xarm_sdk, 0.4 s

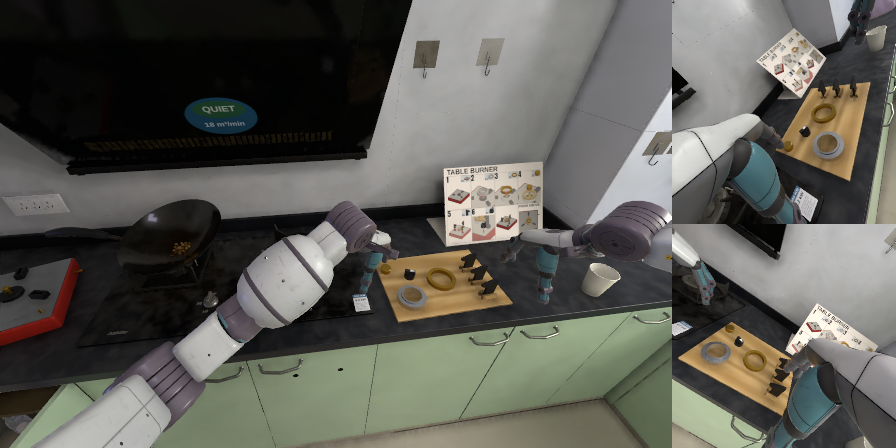R 678 -423 1021, 0 0 -100, 98 21 0, 115, tips 21 -10 153, 30 126 155, 6 126 154. L 719 -57 967, 0 -1 -100, -91 41 0, 112, tips 21 8 154, 30 -124 155, 6 -124 154. Base. Head 4 36. Camera 139 6 1546, 81 6 -59, 7 -100 0
right.set_servo_cartesian([677.7, -423.0, 1021.4, -179.9, -0.2, 102.3])
right.set_gripper_position(822)
right.move_thumb(21.4, -9.7, 153.1)
right.move_index(29.9, 125.5, 154.9)
right.move_middle(5.8, 126.0, 154.4)
left.set_servo_cartesian([719.3, -57.5, 966.6, -179.9, -0.4, -114.3])
left.set_gripper_position(797)
left.move_thumb(21.4, 8.1, 153.5)
left.move_index(29.8, -123.7, 154.8)
left.move_middle(5.9, -124.3, 154.5)
base.move(0.0, 0.0, 0.0)
head.move(4.1, 36.1)

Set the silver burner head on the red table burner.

right.set_servo_cartesian([677.6, -422.9, 1021.6, -180.1, -0.3, 102.3])
right.set_gripper_position(819)
right.move_thumb(21.4, -9.8, 153.3)
right.move_index(30.0, 124.8, 154.7)
right.move_middle(5.7, 126.2, 154.5)
left.set_servo_cartesian([746.2, -157.2, 923.1, -179.3, -0.4, -119.7])
left.set_gripper_position(793)
left.move_thumb(21.6, 7.9, 153.3)
left.move_index(29.9, -123.0, 155.3)
left.move_middle(5.8, -124.1, 154.4)
